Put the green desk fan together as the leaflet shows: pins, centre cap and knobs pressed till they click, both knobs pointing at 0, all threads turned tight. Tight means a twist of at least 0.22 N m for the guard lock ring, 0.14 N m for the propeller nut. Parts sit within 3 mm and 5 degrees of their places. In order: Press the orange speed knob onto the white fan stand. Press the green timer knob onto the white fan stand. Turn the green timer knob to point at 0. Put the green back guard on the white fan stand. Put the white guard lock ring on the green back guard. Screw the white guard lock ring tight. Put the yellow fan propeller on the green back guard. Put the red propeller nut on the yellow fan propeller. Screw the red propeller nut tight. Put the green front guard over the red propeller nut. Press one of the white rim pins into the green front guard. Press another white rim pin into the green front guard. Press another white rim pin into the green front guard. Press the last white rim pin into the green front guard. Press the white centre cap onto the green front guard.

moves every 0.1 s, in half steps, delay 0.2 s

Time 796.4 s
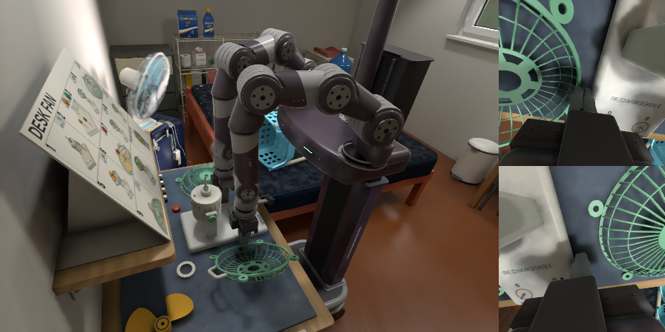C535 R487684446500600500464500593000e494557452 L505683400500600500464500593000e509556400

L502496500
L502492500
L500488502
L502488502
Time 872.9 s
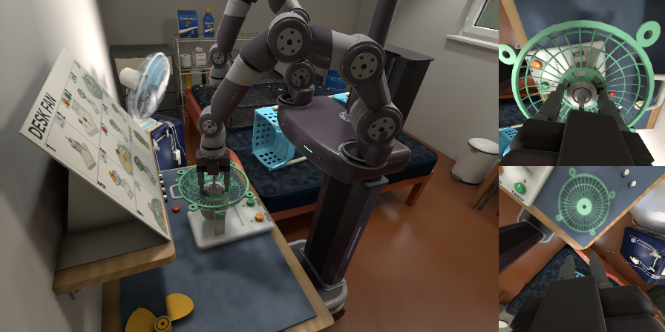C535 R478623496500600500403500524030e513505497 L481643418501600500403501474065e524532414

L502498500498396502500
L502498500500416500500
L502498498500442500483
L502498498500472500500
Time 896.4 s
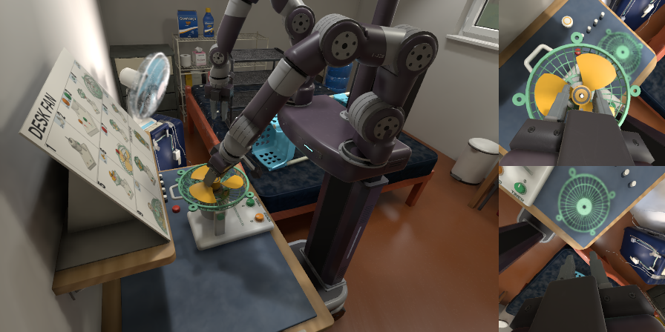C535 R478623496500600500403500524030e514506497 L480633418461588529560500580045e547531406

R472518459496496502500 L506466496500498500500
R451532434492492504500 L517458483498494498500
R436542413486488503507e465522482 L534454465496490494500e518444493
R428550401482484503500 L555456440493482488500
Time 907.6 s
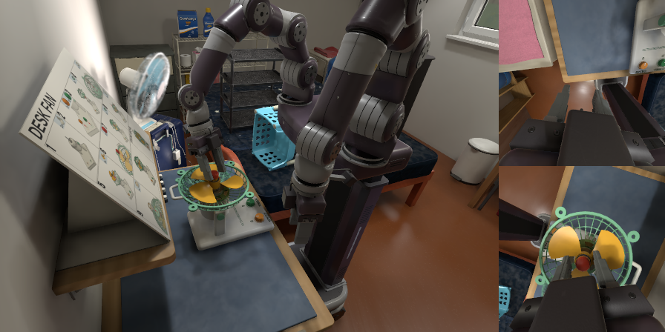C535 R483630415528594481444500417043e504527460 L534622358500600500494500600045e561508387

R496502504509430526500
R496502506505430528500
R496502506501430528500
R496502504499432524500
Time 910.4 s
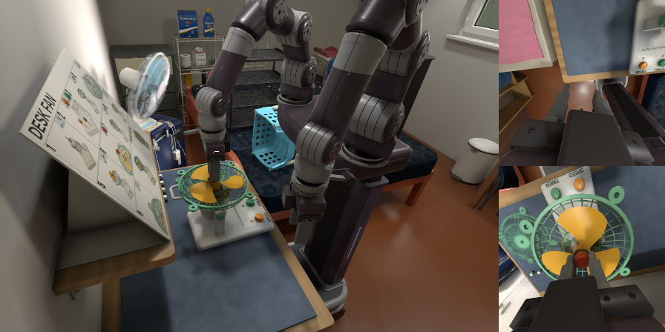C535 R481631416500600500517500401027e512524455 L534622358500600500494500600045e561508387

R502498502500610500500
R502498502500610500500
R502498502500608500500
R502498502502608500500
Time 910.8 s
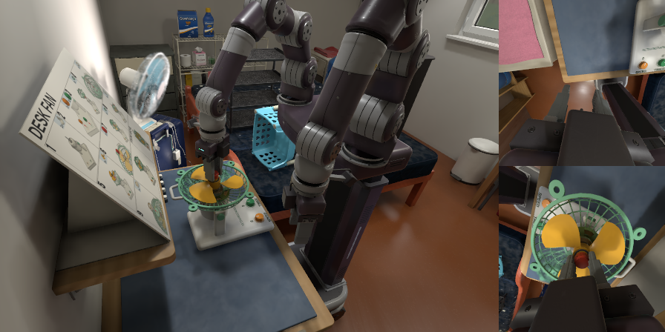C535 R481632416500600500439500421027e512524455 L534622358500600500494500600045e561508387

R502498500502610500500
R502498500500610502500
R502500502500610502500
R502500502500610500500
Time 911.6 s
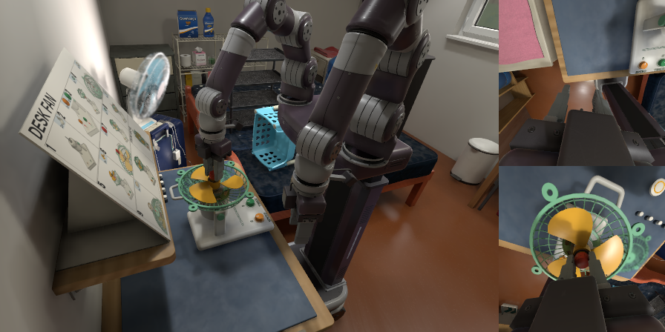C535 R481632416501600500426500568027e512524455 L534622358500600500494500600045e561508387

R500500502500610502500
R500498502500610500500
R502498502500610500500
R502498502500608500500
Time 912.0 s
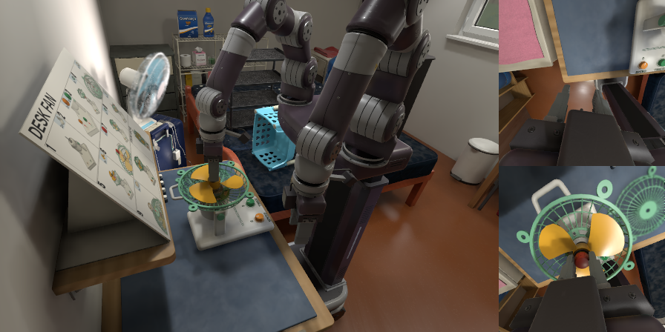C535 R481632416500600500500500600027e512524455 L534622358500600500494500600045e561508387

R502498502500608500500
R502498502500610500500
R502498504502610500500
R502498504502610500500
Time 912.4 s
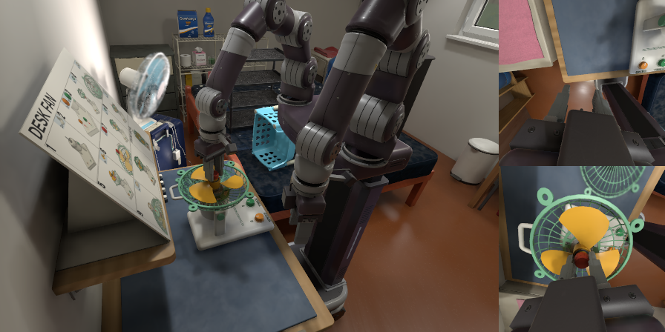C535 R481632416500600499580500560027e512524455 L534622358500600500494500600045e561508387

R502498504500610500500
R502498504500596500500
R502498504500570500500
R502498504500544500512
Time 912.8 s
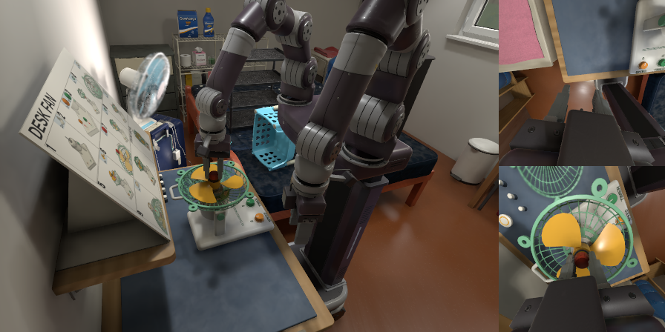C535 R481632416500600499598500482027e512524455 L534622358500600500494500600045e561508387

hold
R502498502500504500500
hold
hold
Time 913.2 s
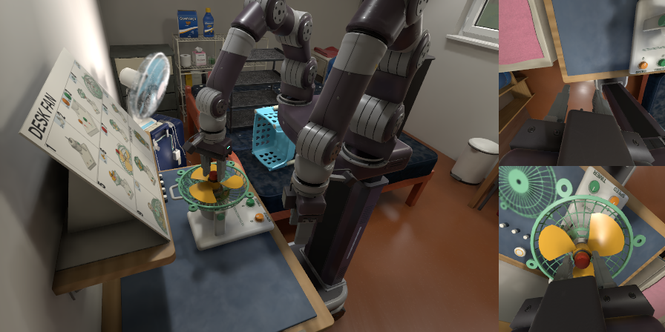C535 R481632416500600499590499456039e512524455 L534622358500600500494500600045e561508387

hold
R502498502500474502500
R502498502502444502500
R502498502502418500500
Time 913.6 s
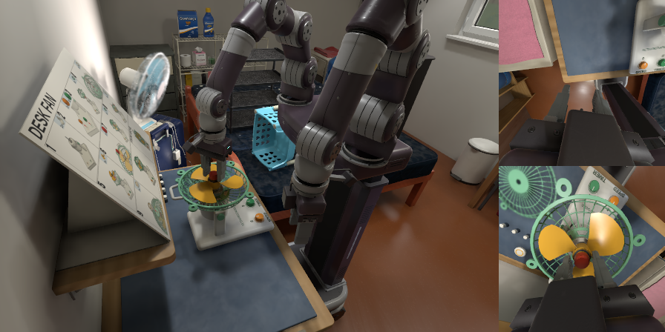C535 R481632416500600499591500458039e512524455 L534622358500600500494500600045e561508387

R502500502500400500500
R500500504500392500500
R500498502500390498500
R502498502500392498500
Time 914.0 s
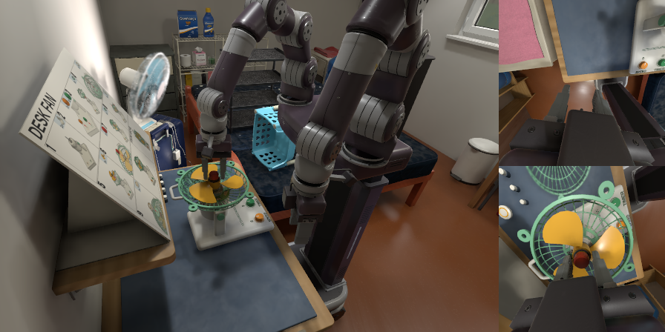C535 R481632416499600500595501532039e512524454 L534622358500600500494500600045e561508387

R502498502500392500500
R502498502500390500500
R502498502500390498500
R502498502500390498500
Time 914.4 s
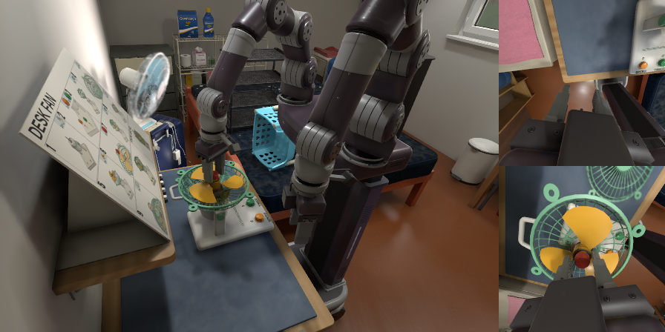C535 R481632416499600500540500591039e512524454 L534622358500600500494500600045e561508387

R500498504500390500500
R502498504500390500500
R502500502500390498500
R502500502500390498500
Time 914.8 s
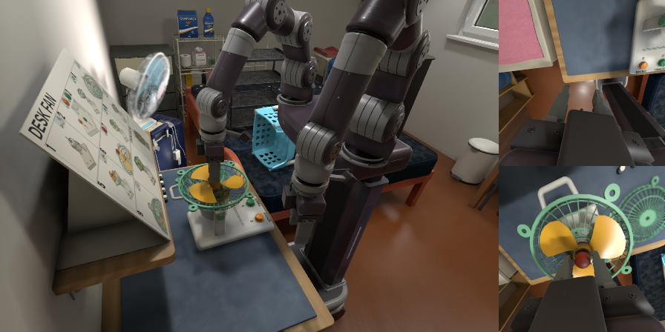C535 R481632416500600500460500592039e512524454 L534622358500600500494500600045e561508387

R500498502500392500500
R502498502498392500500
R502498502498390500500
R502498504500390500500
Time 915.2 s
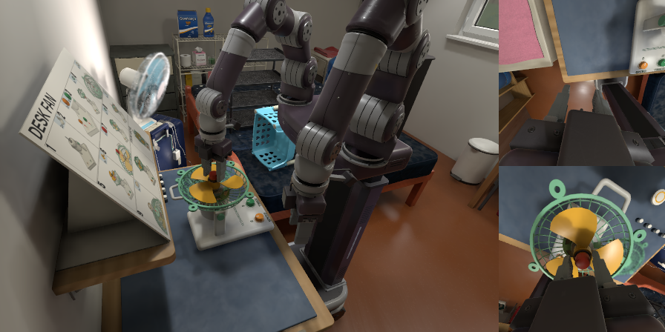C535 R482632416500600500405501533039e512525454 L534622358500600500494500600045e561508387

R500498504500390500500
R500498502500390500500
R502498502500390500500
R502498502500390500500
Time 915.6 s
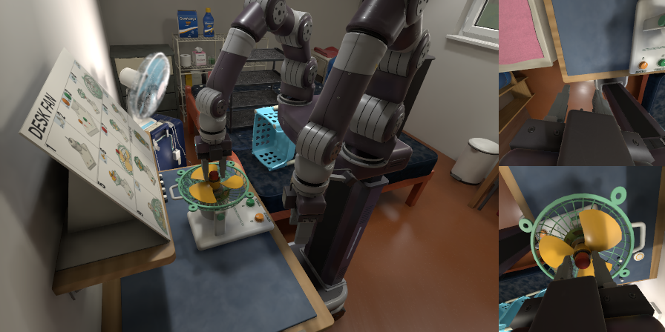C535 R481632416500600500412500452039e512525454 L534622358500600500494500600045e561508387

R502498502500390500500
R500498502500390500500
R500498502500392500500
R500498502500392500500
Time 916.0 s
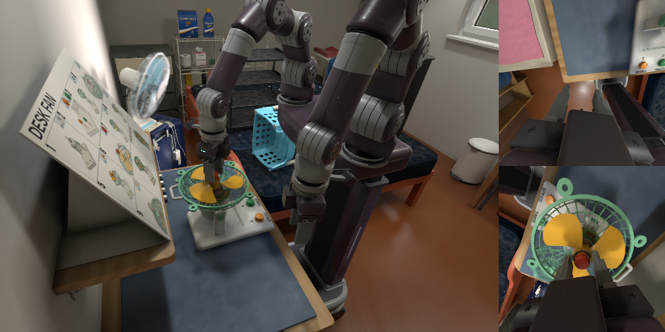C535 R482632416500600501467501406039e512525454 L534622358500600500494500600045e561508387

R502498502498394500500
R502500504498416500500
R502498504500442500482
R500498502500470500500
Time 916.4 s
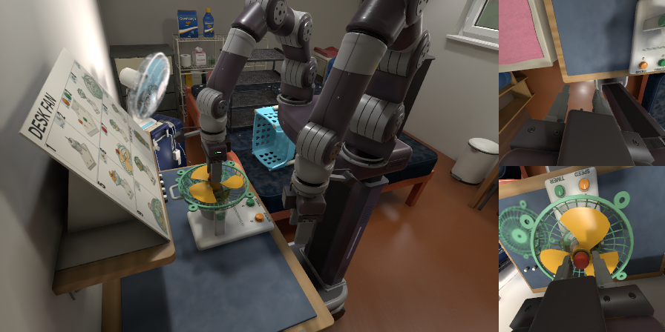C535 R481632416500600500543500410039e512524454 L534622358500600500494500600045e561508387

hold
hold
hold
hold
R502500502500514500500
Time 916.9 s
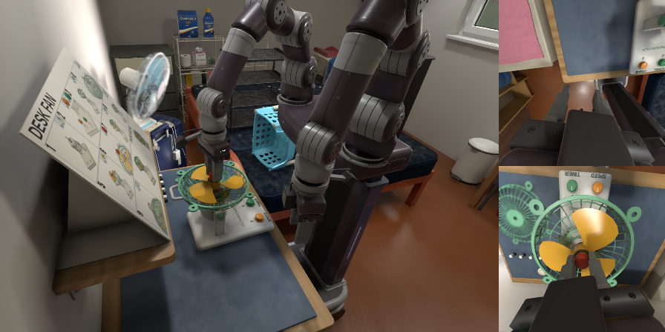C535 R481632416500600500560501420027e512524454 L534622358500600500494500600045e561508387

R502500502500540500500
R502500502500566500500
R502500502500592500500
R502498502500606500500
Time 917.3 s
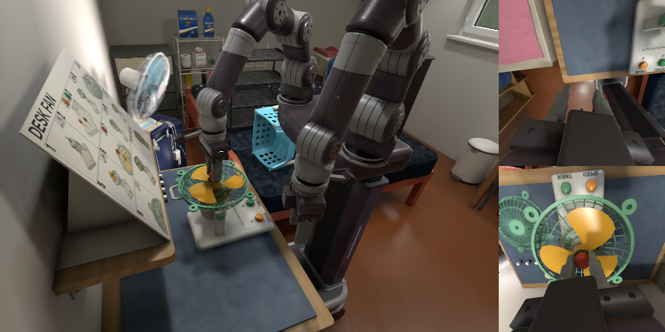C535 R481632416500600500543500410027e512524454 L534622358500600500494500600045e561508387

R502498502500608500500
R502498504500610502500
R502498504500610502500
R502498504500610500500
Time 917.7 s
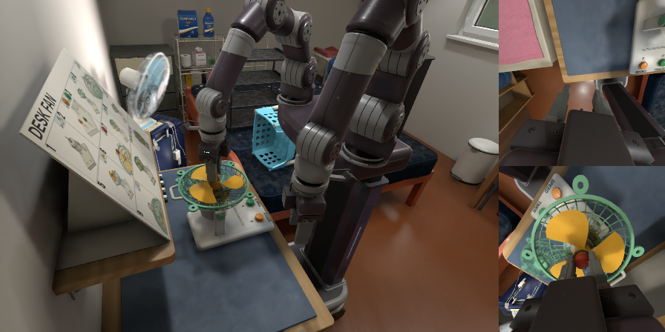C535 R481632416500600500467500406027e512525454 L534622358500600500494500600045e561508387

R502498504500610500500
R502498504500610500500
R502498504500608500500
R502498504500608500500
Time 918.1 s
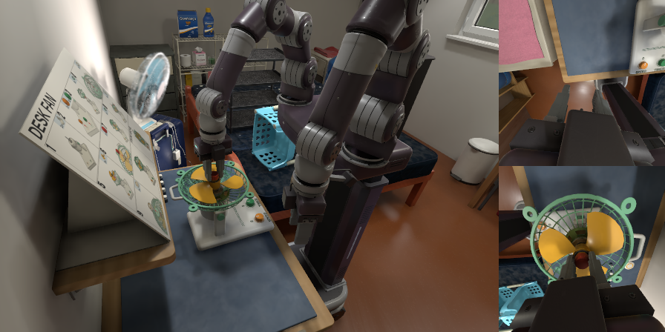C535 R481632416500600500408500461027e512525454 L534622358500600500494500600045e561508387

R502498504500610500500
R502498504500610500500
R502498502500610500500
R502498502500610500500
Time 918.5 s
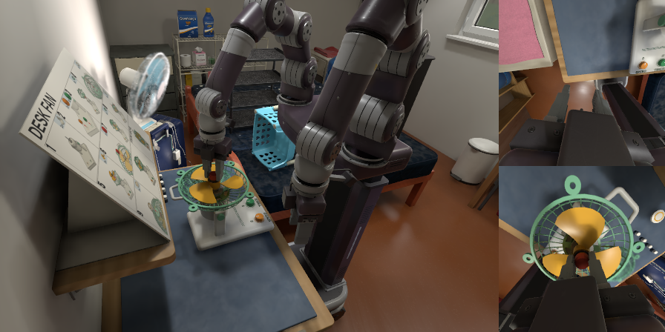C535 R481632416501600499414501551027e512525455 L534622358500600500494500600045e561508387

R504498502500610500500
R502498502500610500500
R502498502502610500500
R502498502502610500500
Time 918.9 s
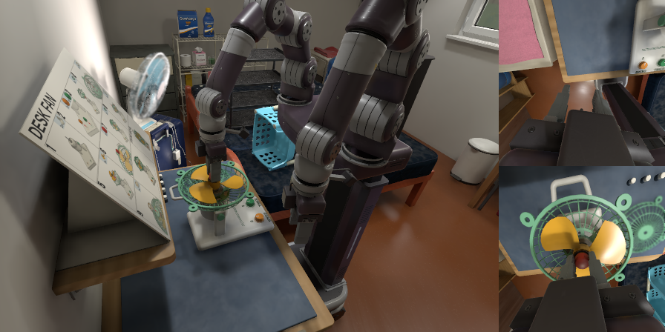C535 R481632416500600499479501598027e512524455 L534622358500600500494500600045e561508387

R502498502500610502500
R502498502500610502500
R502498502500608500500
R502498502498608500500
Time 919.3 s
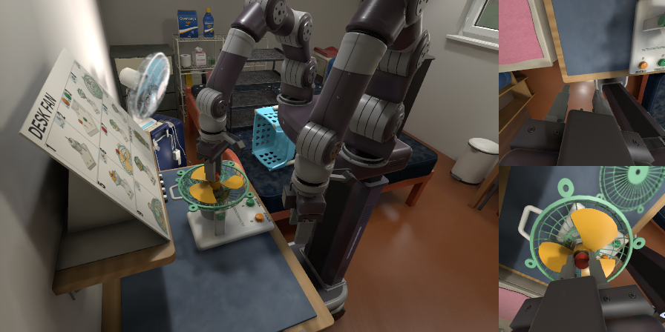C535 R481632416499600500550501587027e512525454 L534622358500600500494500600045e561508387

R500498502500610502500
R500498502500610502500
R500498502498610502500
R500498502500596502500
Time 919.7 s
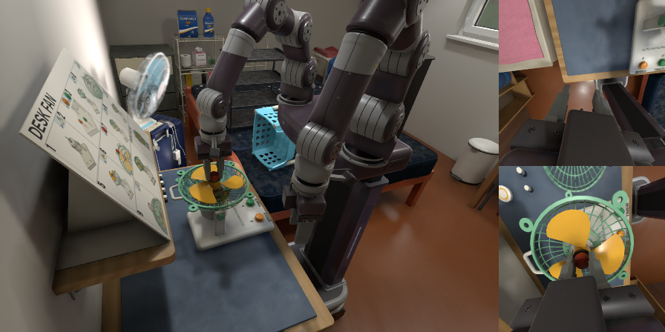C535 R481632416499600500597501523027e512525454 L534622358500600500494500600045e561508387

R500498502500572502500
R500498502500544502512
R500498502500518500500
R500498502500504500500
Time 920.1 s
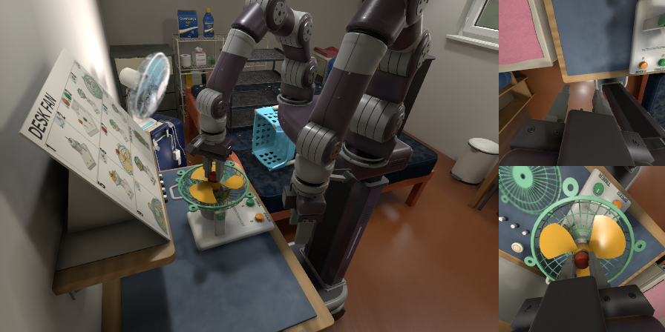C535 R481632416500600501591500458032e512525454 L534622358500600500494500600045e561508387

hold
hold
hold
R502498502498474500500
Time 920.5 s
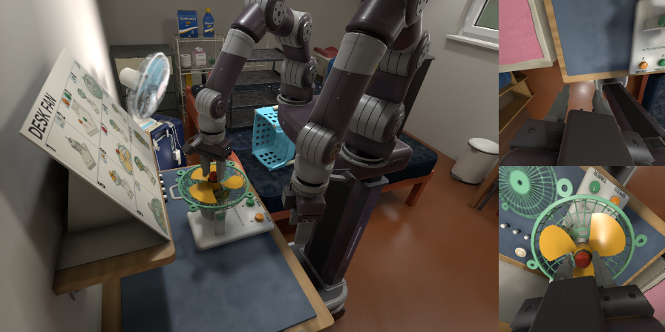C535 R481632416500600501590500456039e512525454 L534622358500600500494500600045e561508387

R502500502498444500500
R502500502500418500500
R504498502500400500500
R502498502500392498500
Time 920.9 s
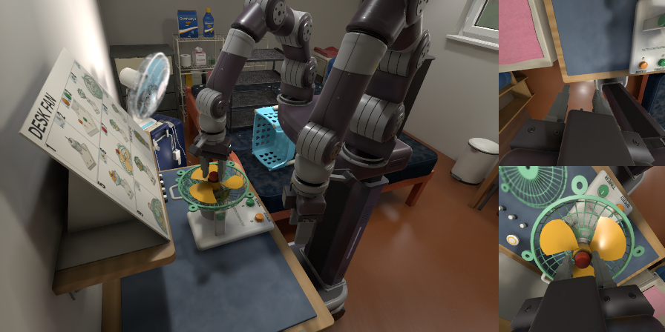C535 R481632416500600500599500483039e512525454 L534622358500600500494500600045e561508387

R502500502500392498500
R502500502498392498500
R502498504498390500500
R502498504500390500500
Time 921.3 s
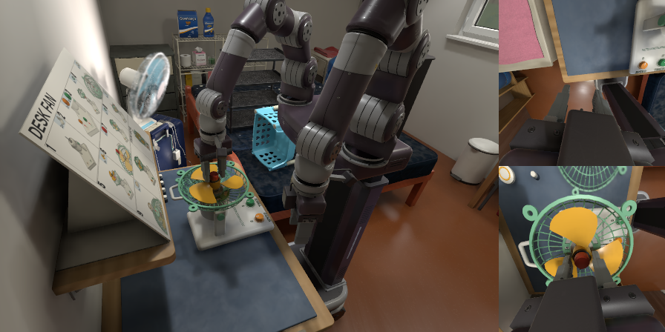C535 R481633416500600500581500559039e512525454 L534622358500600500494500600045e561508387

R502498502500390500500
R502498502500390498500
R500498502500390498500
R500498502500390500500
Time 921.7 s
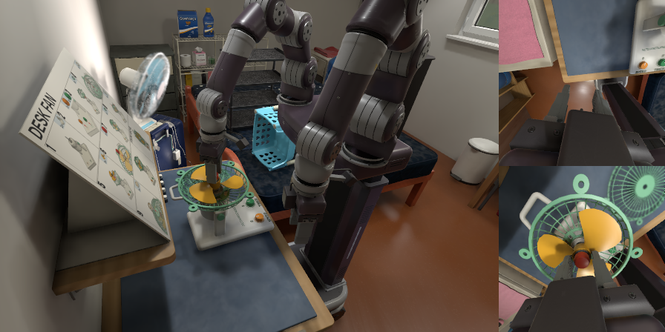C535 R482632416500600500510500599039e512525454 L534622358500600500494500600045e561508387

R502498502500390500500
R502498504500390500500
R502498504500390500500
R500498502500392500500
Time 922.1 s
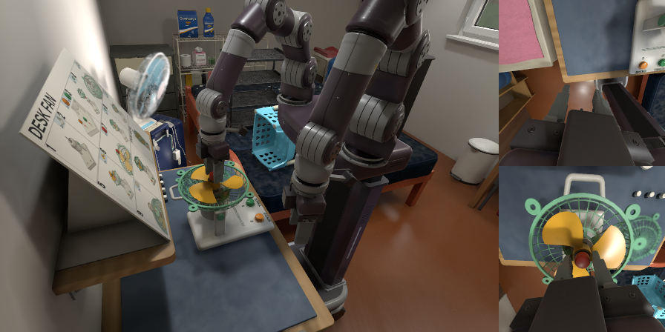C535 R481632416500600500426500567039e512525454 L534622358500600500494500600045e561508387

R500500502500392498500
R502500502500390498500
R502498502500390500500
R502498502500390500500
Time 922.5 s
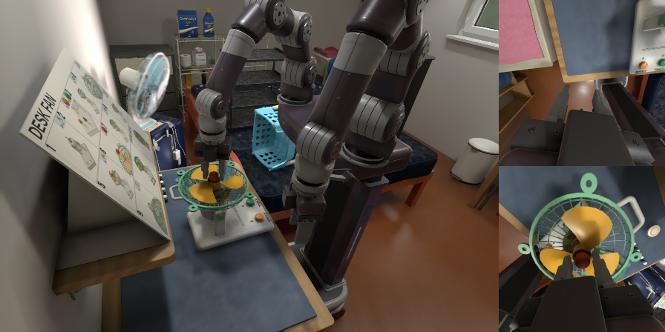C535 R481633416501600501400501502039e512525454 L534622358500600500494500600045e561508387

R500498502500390500500
R500498502498390500500
R500498504498390500500
R502498504500390500500
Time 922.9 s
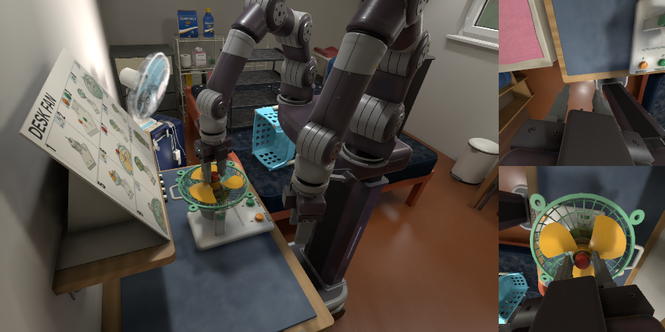C535 R481632416500600500439500421039e512525454 L534622358500600500494500600045e561508387

R502498502500392500500
R502498502500392500500
R502498502500394500500
R500498502500416500500
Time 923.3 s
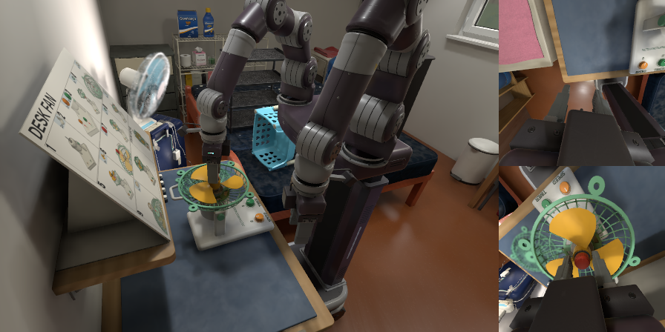C535 R481632416500600500507500400039e512525454 L534622358500600500494500600045e561508387

R500498502500442500483
R502500502498470500500
R502500502
hold
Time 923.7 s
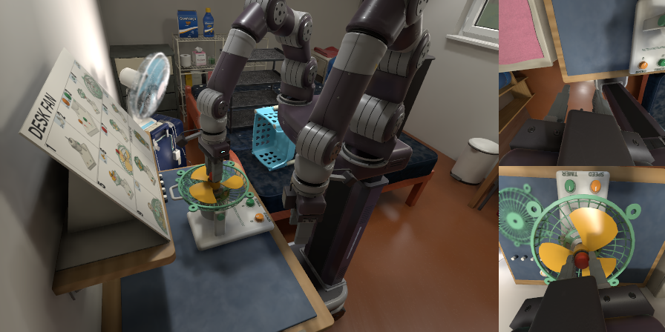C535 R481632416499600500560500420027e512525454 L534622358500600500494500600045e561508387

R502500502500500498494
hold
hold
R502500502500506500500
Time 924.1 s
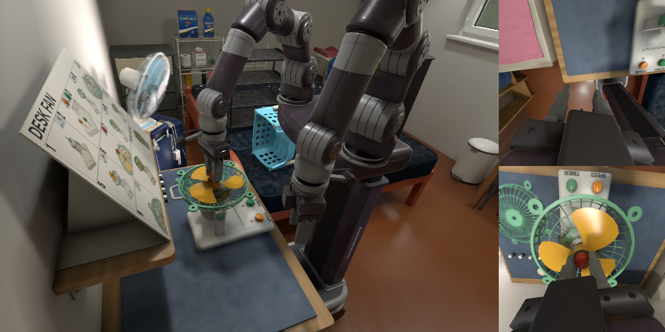C535 R481632416500600500560500420027e512525454 L534622358500600500494500600045e561508387

R502500502500526500500
R502500502500552500500
R502498502500580500500
R502498502500600500500
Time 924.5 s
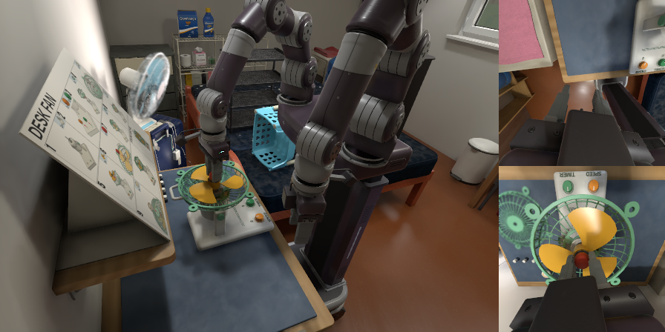C535 R481632416500600500543500410027e512525454 L534622358500600500494500600045e561508387

R502498502500608500500
R502498502500610502500
R502498502500610502500
R502498502500610500500
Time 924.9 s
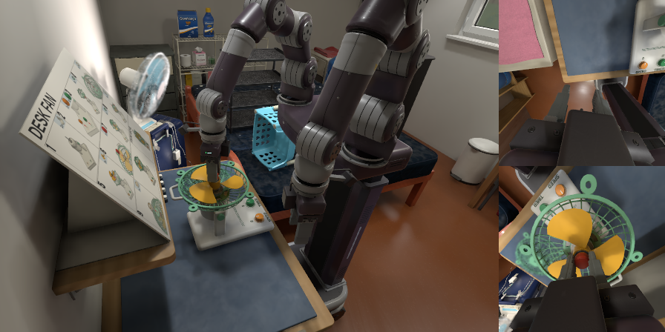C535 R481632416500600500476500403027e512525454 L534622358500600500494500600045e561508387

R502498502500610500500
R502498502500608500500
R502498504498610500500
R502498504498610500500
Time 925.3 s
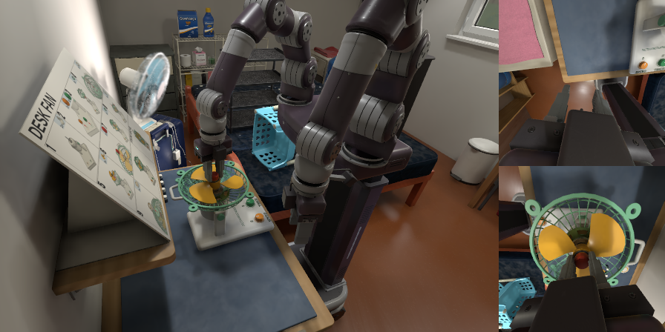C535 R481633416500600500408500461027e512525454 L534622358500600500494500600045e561508387

R502498504500610500500
R502498504500610500500
R502498502500610500500
R502498502500610500500
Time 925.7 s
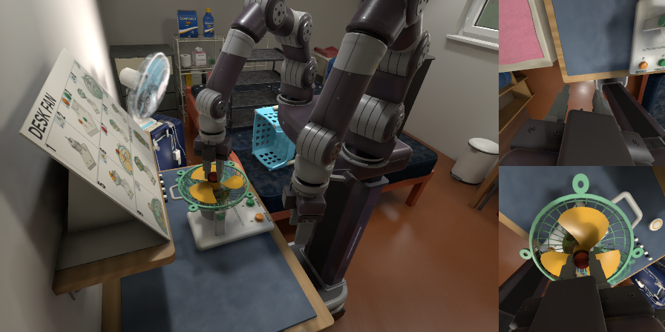C535 R481633416500600500409500542027e512525454 L534622358500600500494500600045e561508387

R502498502500610500500
R502498502500610500500
R502498502500610500500
R502498502500610500500
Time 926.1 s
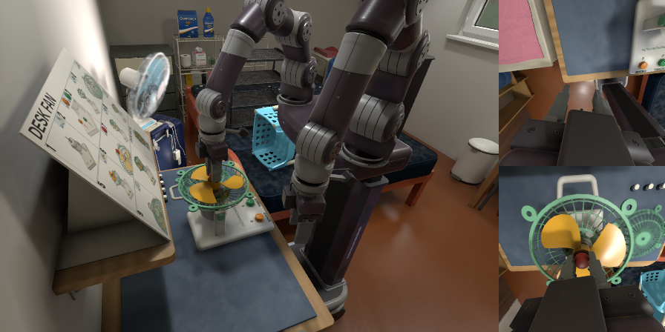C535 R481633416500600499460501591027e512525454 L534622358500600500494500600045e561508387

R502498502500608500500
R502498502500608500500
R502498502500610500500
R502498502500610500500
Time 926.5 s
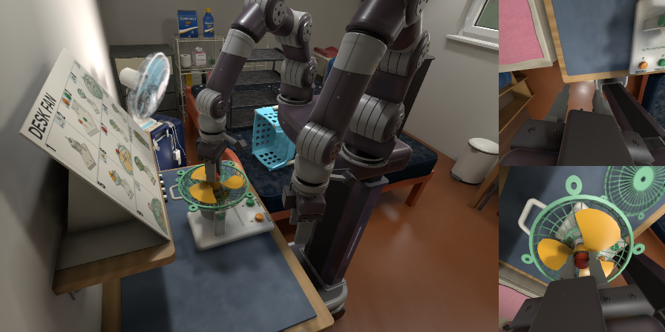C535 R481633416500600499549501587027e512525454 L534622358500600500494500600045e561508387

R502498502500610500500
R502498502500610500500
R502498502500610500500
R502498502500606500500
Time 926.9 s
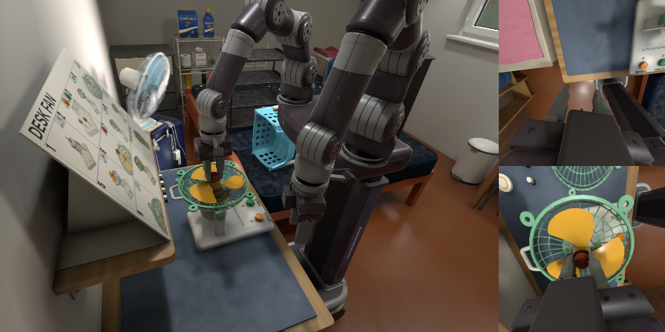C535 R481633416500600499597500523027e512525454 L534622358500600500494500600045e561508387

R502498502500584500500
R502498502500558500512
R502498502500530500500
hold
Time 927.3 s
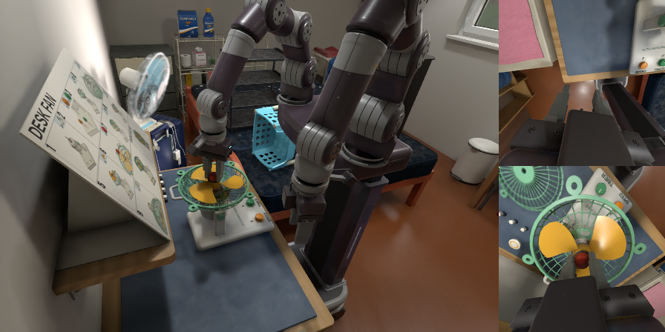C535 R481633416500600500593500464028e512525454 L534622358500600500494500600045e561508387

hold
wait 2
R502498502500474500500
R502500502500446500500
R502500502500420498500
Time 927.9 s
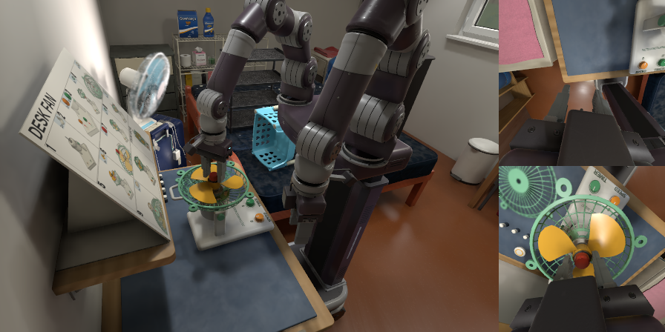C535 R481633416500600500591500459039e512525454 L534622358500600500494500600045e561508387

R500498502500400498500
R500498502500392500500
R502498504500390500500
R502498504500390498500
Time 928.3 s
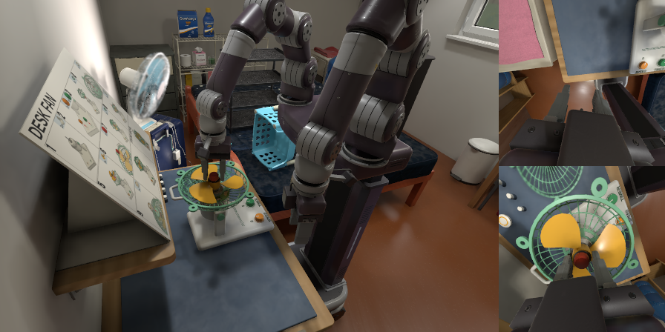C535 R481633416500600500599500512039e512525454 L534622358500600500494500600045e561508387

R502498502500390498500
R502500502500390500500
R502498502500392500500
R502498502500392498500
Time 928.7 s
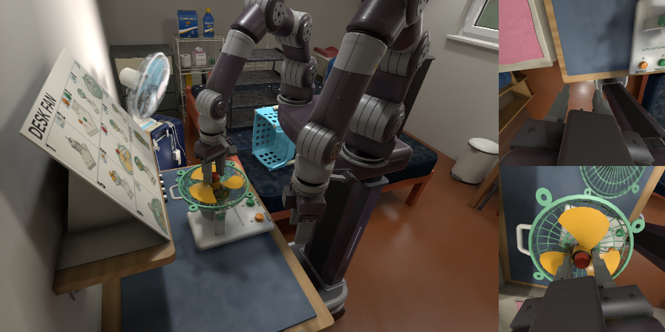C535 R481633416500600500549500587039e512525454 L534622358500600500494500600045e561508387

R500498502500390498500
R500498504498390500500
R500498504498390500500
R502498502500390500500
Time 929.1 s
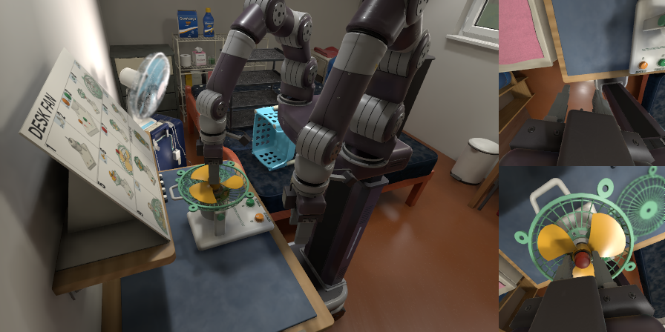C535 R481633416500600501480500598039e512525454 L534622358500600500494500600045e561508387

R502498502500390500500
R502500502500392500500
R502500502500392500500
R500498502500390500500
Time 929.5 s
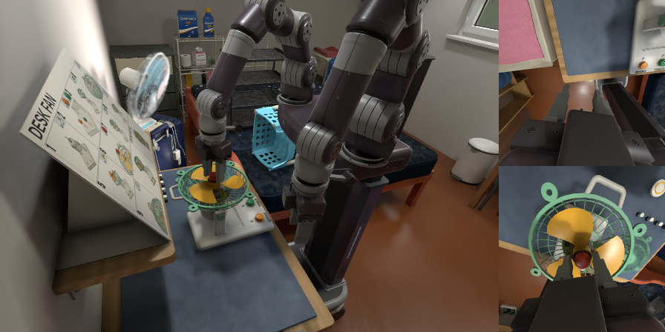C535 R481633416500600500414500551039e512525454 L534622358500600500494500600045e561508387

R500498502500390500500
R502498502500390500500
R502498502500390500500
R502498502500390500500
